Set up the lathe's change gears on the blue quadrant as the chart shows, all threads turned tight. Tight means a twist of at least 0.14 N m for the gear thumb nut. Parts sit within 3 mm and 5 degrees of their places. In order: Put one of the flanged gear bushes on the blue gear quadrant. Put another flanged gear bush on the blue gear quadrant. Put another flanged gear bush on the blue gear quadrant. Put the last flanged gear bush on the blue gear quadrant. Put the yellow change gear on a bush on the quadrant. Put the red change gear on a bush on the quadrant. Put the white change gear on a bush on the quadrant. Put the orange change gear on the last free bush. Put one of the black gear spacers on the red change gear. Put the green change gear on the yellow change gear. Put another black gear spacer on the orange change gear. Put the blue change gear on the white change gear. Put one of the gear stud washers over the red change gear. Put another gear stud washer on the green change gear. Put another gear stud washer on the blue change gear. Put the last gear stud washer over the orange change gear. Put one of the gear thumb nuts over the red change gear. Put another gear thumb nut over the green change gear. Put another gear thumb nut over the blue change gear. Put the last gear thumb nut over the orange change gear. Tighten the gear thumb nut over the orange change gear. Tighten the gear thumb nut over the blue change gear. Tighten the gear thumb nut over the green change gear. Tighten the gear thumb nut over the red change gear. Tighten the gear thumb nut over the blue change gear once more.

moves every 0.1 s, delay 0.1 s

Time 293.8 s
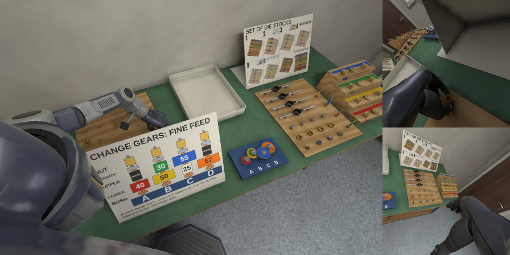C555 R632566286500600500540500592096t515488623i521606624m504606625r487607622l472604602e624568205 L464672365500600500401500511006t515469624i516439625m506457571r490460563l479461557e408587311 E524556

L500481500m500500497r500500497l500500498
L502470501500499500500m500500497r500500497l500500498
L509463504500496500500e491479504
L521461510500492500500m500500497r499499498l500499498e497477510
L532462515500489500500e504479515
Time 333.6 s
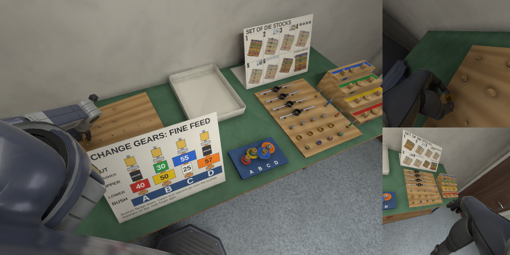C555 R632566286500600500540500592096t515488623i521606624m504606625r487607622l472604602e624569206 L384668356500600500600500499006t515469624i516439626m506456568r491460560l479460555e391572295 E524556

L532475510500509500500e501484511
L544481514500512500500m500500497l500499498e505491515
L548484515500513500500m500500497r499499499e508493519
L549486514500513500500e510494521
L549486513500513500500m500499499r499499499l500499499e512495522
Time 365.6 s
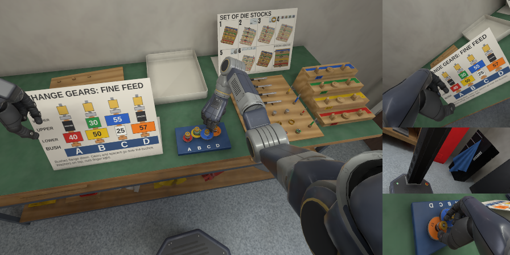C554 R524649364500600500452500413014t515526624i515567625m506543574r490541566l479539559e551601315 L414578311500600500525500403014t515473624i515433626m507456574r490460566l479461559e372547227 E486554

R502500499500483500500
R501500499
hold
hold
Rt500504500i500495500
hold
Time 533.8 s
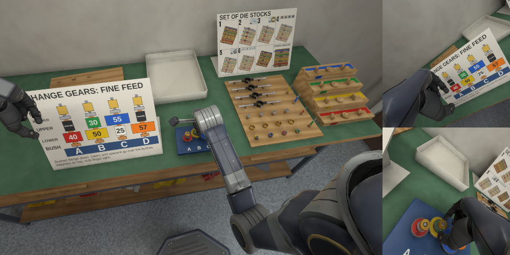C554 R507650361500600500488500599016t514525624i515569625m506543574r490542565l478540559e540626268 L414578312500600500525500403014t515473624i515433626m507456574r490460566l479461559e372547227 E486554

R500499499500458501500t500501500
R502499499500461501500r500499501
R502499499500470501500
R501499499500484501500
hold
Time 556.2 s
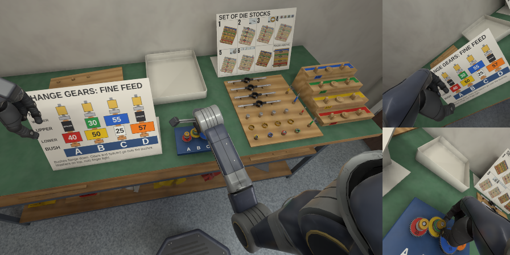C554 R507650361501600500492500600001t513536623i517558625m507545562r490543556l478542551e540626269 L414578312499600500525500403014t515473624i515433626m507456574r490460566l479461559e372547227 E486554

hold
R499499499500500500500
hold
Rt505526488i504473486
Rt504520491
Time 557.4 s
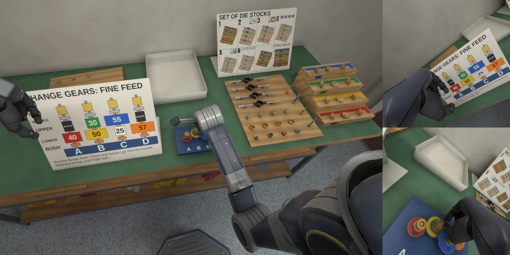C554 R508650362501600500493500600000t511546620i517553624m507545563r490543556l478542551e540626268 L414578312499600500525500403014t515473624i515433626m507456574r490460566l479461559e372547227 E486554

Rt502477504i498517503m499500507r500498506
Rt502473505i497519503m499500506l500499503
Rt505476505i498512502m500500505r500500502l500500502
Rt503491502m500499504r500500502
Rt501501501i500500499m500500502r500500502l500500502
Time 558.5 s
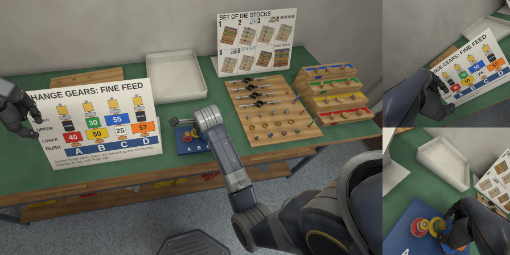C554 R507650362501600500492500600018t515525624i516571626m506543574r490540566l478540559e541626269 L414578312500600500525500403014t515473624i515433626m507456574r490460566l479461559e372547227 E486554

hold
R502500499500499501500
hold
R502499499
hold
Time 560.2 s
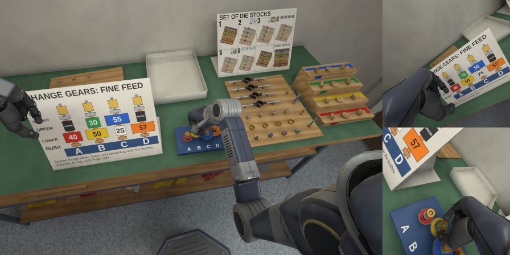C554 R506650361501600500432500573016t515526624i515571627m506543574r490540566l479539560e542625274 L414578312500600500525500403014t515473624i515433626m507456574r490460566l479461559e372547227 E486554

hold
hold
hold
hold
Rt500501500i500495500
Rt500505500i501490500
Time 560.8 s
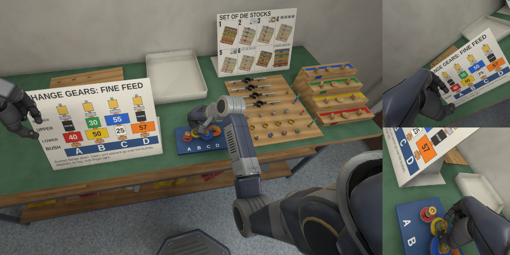C554 R506650361500600500426500567016t515526624i515571627m506543574r490540566l479539560e542625275 L414578312500600500525500403014t515473624i515433626m507456574r490460566l479461559e372547227 E486554

Ri501490500
Rt500504500i501490500
Rt500504500i500495499
R501500499t500502499i501491498
Rt501515495i503479492m500500498r500500498l500500498
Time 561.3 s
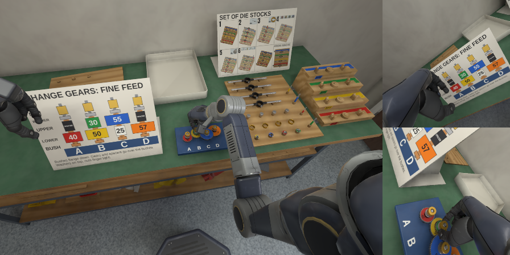C554 R506650361500600500426500567007t515530625i515562628m506543574r490540566l479539560e542625275 L414578312500600500525500403014t515473624i515433626m507456574r490460566l479461559e372547227 E486554

Rt503526489i506468485m500500497r500500497l500500497
Rt504532486i508463481m500500497
Rm500500497r500500497l501500497
Rm500500497r500500497
Rm500500497l501501498
Rm500500497r500500497l500500498
R502500498500504500500
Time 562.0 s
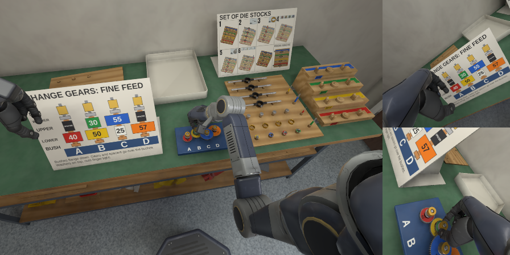C554 R506650361500600500426500567005t515531624i515559627m506544568r491540561l479539555e542625275 L414578312500600500525500403014t515473624i515433626m507456574r490460566l479461559e372547227 E486554

R502500498500511500500m500500497r499501497l500500498
R502500499499515499500
R502500499500516499500
R502500499500517500500t506530487m500501498r500501499l500501499
R503499499500517500500
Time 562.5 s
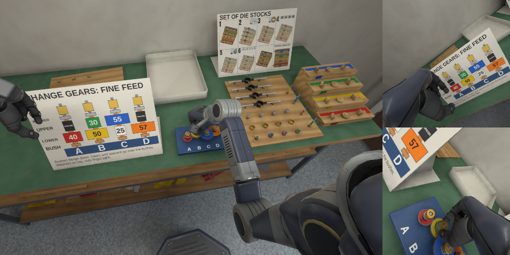C554 R506650361500600500440500580005t512532624i515559627m507544565r490541557l479540552e542626272 L414578312500600500525500403014t515473624i515433626m507456574r490460566l479461559e373547227 E486554

R503499499500517500500
R503500499500517500500t510531487i507464482r500501499l500501499
R502500499500517499500
R502499498500517499500
R502499498500516500500t512531487r500501500
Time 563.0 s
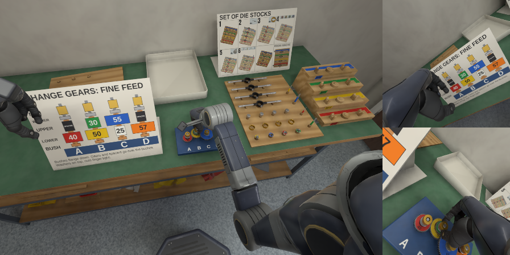C554 R506650361500600500467500594005t509532623i516558627m507545563r490542556l478541551e542626269 L414578312500600500525500403014t515473624i515433626m507456574r490460566l479461559e372547227 E486554

R502500498500516500500
R502500498500517500500t515531487i506466482
R502499498499517499500
R502499498499512499500
Rt518531486
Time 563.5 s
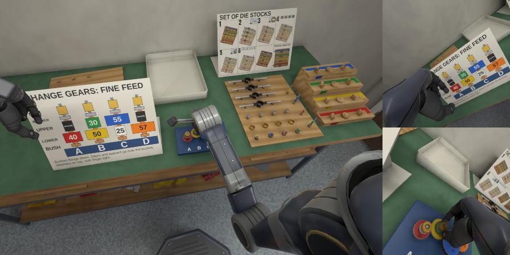C554 R505650361500600500496500600004t507532623i517558627m507545563r490543556l478541551e541626269 L414578312500600500525500403014t515473624i515433626m507456574r490460566l479461559e372547227 E486554

R503500498500502500500
hold
R501499499500500500500t518532486i506467483
hold
Ri506470485
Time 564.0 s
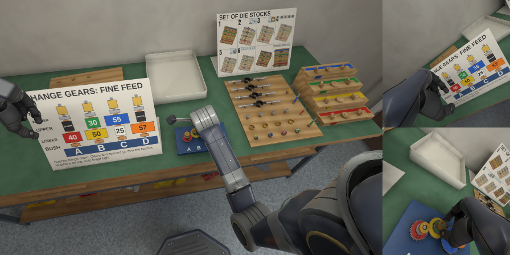C554 R507650362501600500501500600001t513534623i516555626m507545563r490543556l478541551e540626269 L414578312499600500525500403014t515473624i515433626m507456574r490460566l479461559e372547227 E486554

Rt504522490i506471484
hold
hold
Rt505513495i504480490m500500502r500499501l500500501
Rt504496500i501500498m500500506r500498504l501498505
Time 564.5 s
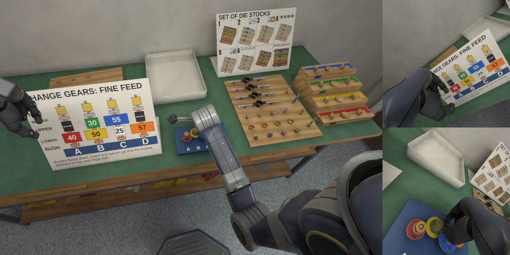C554 R508650362502600500502500600000t512543621i517550625m507545563r490543556l478541551e539626269 L414578312499600500525500403014t515473624i515433626m507456574r490460566l479461559e371547227 E486554

Rt503484503i499516501r500498508
Rt504481503i499519501m500500506r500499505l501498506
Rt506481504i498517501m500501504
Rt507490502i499507500m500500502r500500502l500500503
Rt501499501i499500500m500500502
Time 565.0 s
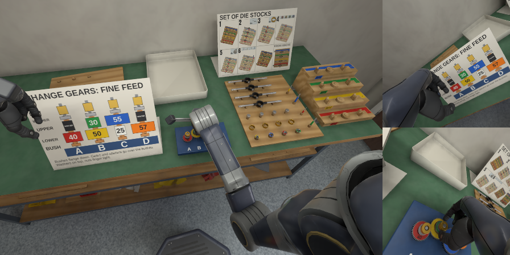C554 R506650362501600500500500600018t514524624i516569626m507545571r490541563l479539558e540626270 L414578312500600500525500403014t515473624i515433626m507456574r490460566l479461559e372547227 E486554

Rt499503500i500498500r500500502
Rt498504499r500500502
Rt499503499m500499501
hold
Rt500501500
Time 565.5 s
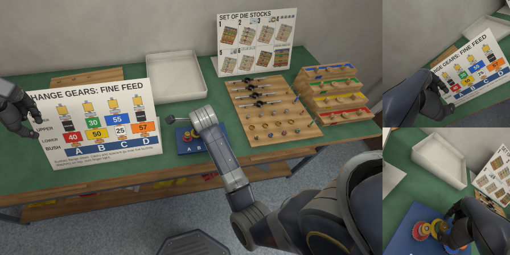C554 R506650362501600500500500600017t515525624i515569626m507544573r490541566l479539560e540626270 L414578312500600500525500403014t515473624i515433626m507456574r490460566l479461559e372547227 E486554

hold
hold
R502497499500496500500i500497500
R502494498499491500500t501505499i501493498m500500499r500500498l500500499
R502490498500487501500t500501500i499500500m499500500r499500500l501500500
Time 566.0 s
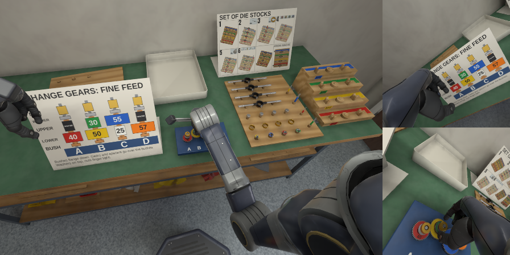C554 R506649361501600500496500600015t515526624i515568626m507544574r490541566l479539559e540626270 L414578312500600500525500403014t515473624i515433626m507456574r490460566l479461559e372547227 E486554

R501487498500486501500i500503500l500500501
R496488495500484500500m500500501r500500501l500500501
R490489492500483500500i500501500
R486494489500483500500
R485498489500482500500
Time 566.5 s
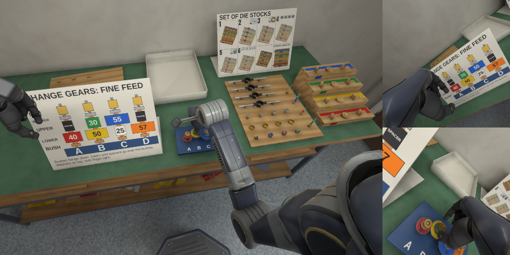C554 R503643359501600500467500595014t515527624i515569626m506544574r490541566l479539560e541626271 L414578312500600500525500403014t515473624i515433626m507456574r490460566l479461559e372547227 E486554

R486504489500482500500
R489508490500483501500
R494510494499484501500
R499510498499485500500
R501508499500487500500
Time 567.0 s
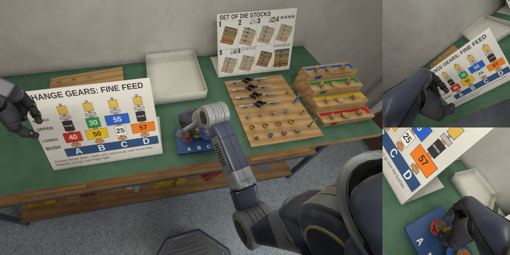C554 R497647355501600500439501579014t515527624i515569626m506544574r490541566l479539560e542626270 L414578312500600500525500403014t515473624i515433626m507456574r490460566l479461559e372547227 E486554

R501505499500487501500
R501502499500480501500
R501500500500471500500
R501499500500461500500
R501499499500454501500
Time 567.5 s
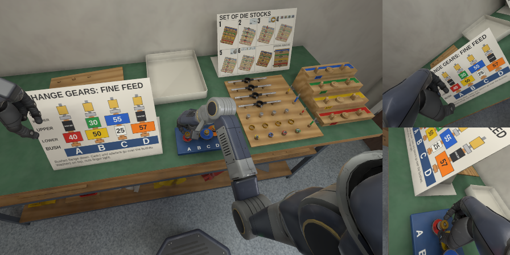C554 R497649355501600500412501548014t515527624i515569626m506544574r490541566l479539560e541625275 L414578312500600500525500403014t515473624i515433626m507456574r490460566l479461559e372547227 E486554

R501499499500452501500
R501499499500452500500
R501499499500452500500
R501499499499451500500
R501499499499451500500
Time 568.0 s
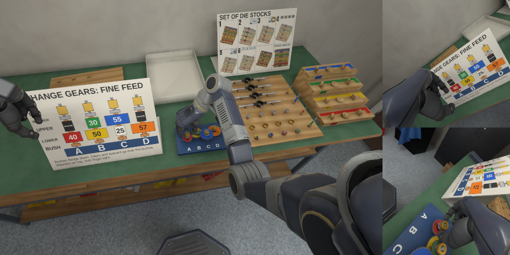C554 R497649354501600500408501461014t515527624i515569626m506544574r490541566l479539560e539617295 L414578312500600500525500403014t515473624i515433626m507456574r490460566l479461559e372547227 E486554

R501499500500452501500
R501499499500452501500
R501499499500453500500
R501499499500458500500e490470523
R501499499500467501500e496475518
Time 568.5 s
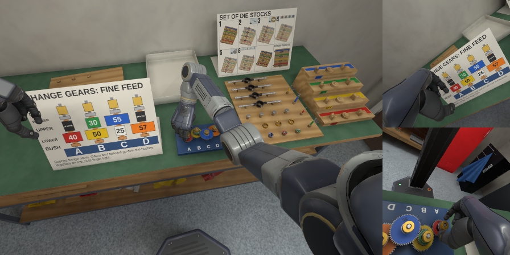C554 R497649354501600500474500403014t515527624i515569626m506544574r490541566l479539560e534600313 L414578312500600500525500403014t515473624i515433626m507456574r490460566l479461559e372547227 E486554

R502500499500481501500
hold
hold
hold
R501499499
hold
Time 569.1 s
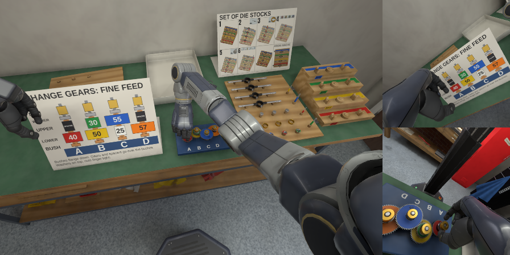C554 R497649354500600500498500400014t515527624i515569626m506544574r490541566l479539560e533594318 L414578312500600500525500403014t515473624i515433626m507456574r490460566l479461559e372547227 E486554

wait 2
R501499498
hold
R501499499
hold
Rt500504500i500496500
R500499500
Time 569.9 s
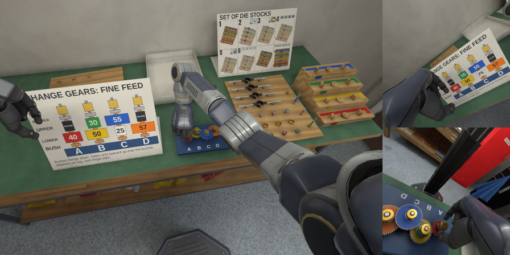C554 R497649354500600500498500400014t515527624i515569626m506544574r490541566l479539560e533594318 L414578312500600500525500403014t515473624i515433626m507456574r490460566l479461559e372547227 E486554

Rt500504500i500496500
Rt500503500i500496500
R501500499500507500500t500503500i500496500
R501500499500521500500t500499500i500499500
R502500499500534500500t500503499i500495499m500500499r500500499l500500499
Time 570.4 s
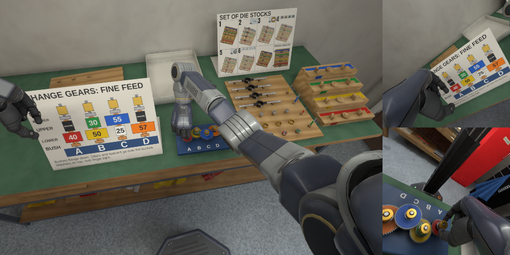C554 R496649355500600500494500400007t515531624i515564626m506544574r490541566l479539560e533594318 L414578312500600500525500403014t515473624i515433626m507456574r490460566l479461559e372547227 E486554

R502500499500543500500t500508498i501491497m500500497r500500497l500500497
R502500499501548500500t502511497i502489496l501500497e523531476
R501499499501550500500t502510497m500500497r500500497l501501497
R501499499500550500500t503510497m500500497r500500497l501501497
R501500499500550500500m500500497r500500497
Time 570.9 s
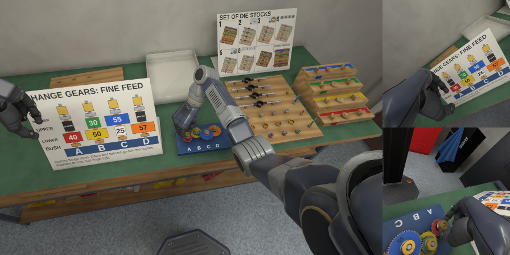C554 R496649355500600501424501435006t514532624i516562625m507544571r490540563l479539557e543609306 L414578312500600500525500403014t515473624i515433626m507456574r490460566l479461559e372547227 E486554

R501500499500550500500m500500497r500500497l500500498
R501499499500550500500m500500497r500500497l500500498
R501500499500550500500
R501500499500550500500m500500497r500501498l500501498
R500500499500549499500
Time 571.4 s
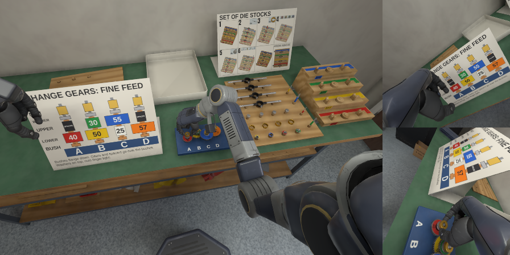C554 R496649355500600500403500524006t514532624i516562625m507544566r490540559l479540553e546623284 L414578312500600500525500403014t515473624i515433626m507456574r490460566l479461559e372547227 E486554

R500500499500549499500
R500500499501550499500t503510497m500501498r499501499l500501499
R500500499501550499500
R500500499501550499500
R499500499501550499500r500501499
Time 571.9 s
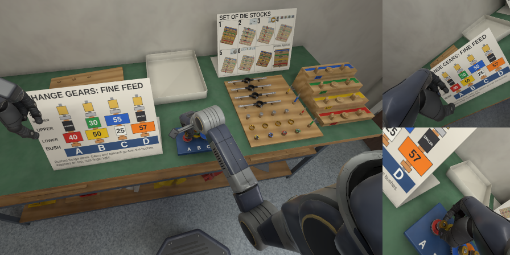C554 R497649355500600499462501593006t515532624i516562625m507545563r490542557l478542551e545626270 L414578312500600500525500403014t515473624i515433626m507456574r490460566l479461559e372547227 E486554

R499500500501550499500
R500500500500550499500
R500499500500546499500
R500499500500539499500
R500499500500527499500
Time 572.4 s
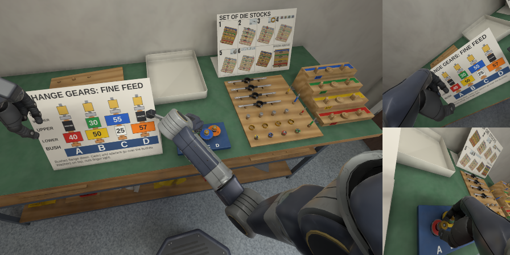C554 R497649355499600500550500586007t514531624i516561625m507545563r490543556l478542551e536623278 L414578312500600500525500403014t515473624i515433626m507456574r490460566l479461559e372547227 E486554

R500499500500513499500t504511497i500492498
hold
hold
hold
Rt502506499i500496499
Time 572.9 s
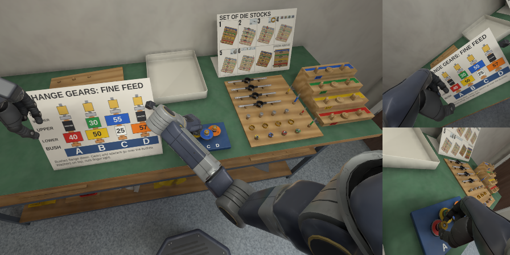C554 R497649355500600501571500571007t514531624i515561625m507545563r490543556l478542551e532621282 L414578312500600500525500403014t515473624i515433626m507456574r490460566l479461559e372547227 E486554

Rt499500500i500500499
Rt500499500i500501500
Rt501498500i500503500
Rt501498499i500503500
Rt501498500
Rt500499500
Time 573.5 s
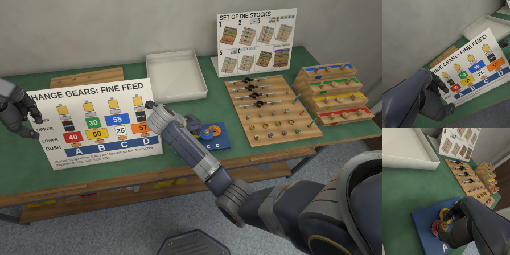C554 R497649355500600501570500571012t514528624i515564625m507545563r490543556l478542551e531621282 L414578312500600500525500403014t515473624i515433626m507456574r490460566l479461559e372547227 E486554

Ri499502500m500499505r500498503l500500502
R501500499499493500500m500498507r500498506l501498505
R501500500499480500500m500499506r500498506l500499503
R501500500500466500500r500500502l500498505
R501500499500456500500m500500502r500500502l500499504
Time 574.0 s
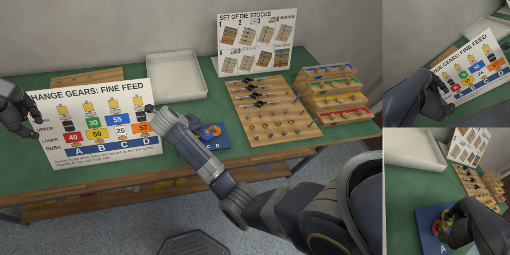C554 R497649355500600499554500584013t514527624i515567625m507543569r490540562l478541555e534622280 L414578312500600500525500403014t515473624i515433626m507456574r490460566l479461559e373547227 E486554

R502499499500452501500m499500502r500500502l501499503
R501499499500450501500m499500502r500499503
R501499499500450501500i500500501m500500502r500500502l501500501
R501500500500450501500m500500502r500500502
R501500500500450501500m500500502l500500501
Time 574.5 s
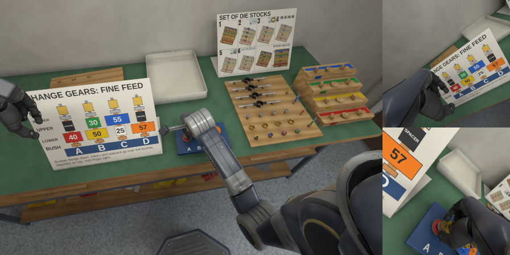C554 R496649355501600499467501594013t514527624i515568626m506543572r490540565l479539559e545626270 L414578312500600500525500403014t515473624i515433626m507456574r490460566l479461559e372547227 E486554

R500499500500450501500t501500500m500501502
R501499500500450502500
R501499500500450502500
R501499499499449501500
R501499499499449500500
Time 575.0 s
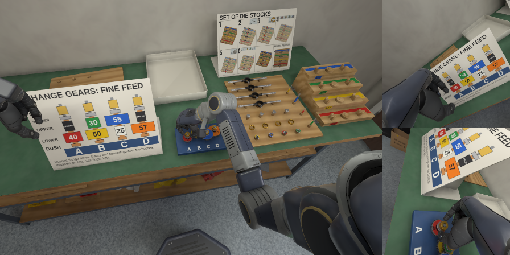C554 R496649355501600500404501529014t515527624i515567626m506543574r490540566l479539560e546624280 L414578312500600500525500403014t515473624i515433626m507456574r490460566l479461559e372547227 E486554

R501498499499450501500
R501498499499450501500
R501499499500450500500
R501499498500450500500
R501499498500450500500
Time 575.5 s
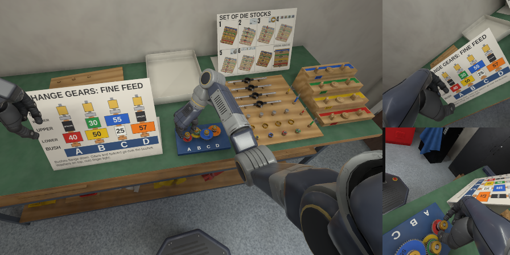C554 R496649355501600500421501439014t515527624i515567626m506543574r490540566l479539560e544612303 L414578312500600500525500403014t515473624i515433626m507456574r490460566l479461559e372547227 E486554

R501499499500450501500
R501499499499454501500
R501499499499461500500
R502499499500473500500
R502499499501488500500
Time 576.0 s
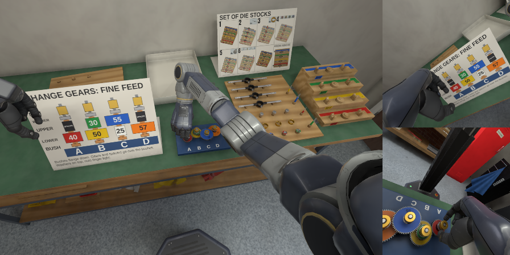C554 R496649355501600499492500400014t515527624i515567626m506543574r490540566l479539560e534595318 L414578311500600500525500403014t515473624i515433626m507456574r490460566l479461559e372547227 E486554

hold
R501499499500500500500
R501499499
hold
Rt500504500i501493499
hold
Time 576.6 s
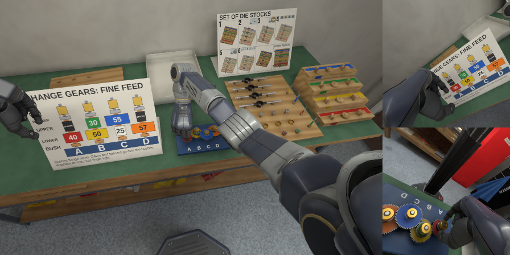C554 R496649355501600500498500400014t515527624i515567626m506543574r490540566l479539560e533593319 L414578312500600500525500403014t515473624i515433626m507456574r490460566l479461559e372547227 E486554

Ri501494500
Rt500503500i499500500
Rt500503500
Rt500502500i501495499
Rt501505498i502489497m500500498r500501498l500500498
Rt501509497i503486496m500500497r500500497l501500497
R501500499500507500500i502487496m500500497r500500497
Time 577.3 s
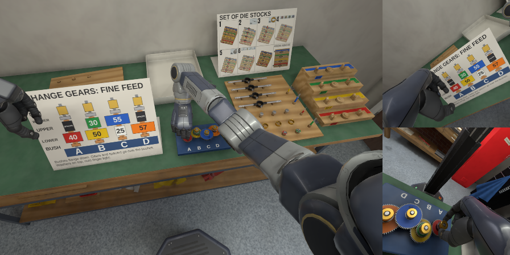C554 R496649355501600500498500400007t515531624i516562626m506544574r490540565l479539559e533593319 L414578312500600500525500403014t515473624i515433626m507456574r490460566l479461559e372547227 E486554

R501500500500521500500t500510497m500500497r500500497l501501497
R501500500501534500500m500500497r500500497
R501500500501543500500m500500497r500500497l500500498
R501500499500548501500t501509498m500500497r500500497l500500498
R501500499500550500500
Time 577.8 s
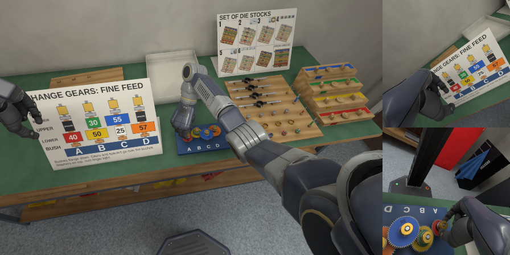C554 R496649355501600500453501411006t515532624i516561626m507544569r490540560l479540555e539602314 L414578312500600500525500403014t515473624i515433626m507456574r490460566l479461559e372547227 E486554

R501500500500550500500t502510497m500500497r500501497l500501498
R501500500500550500500
R501500499500550500500m500500497l500501498
R501500499501550500500m500501498r499501499
R501500499500550499500
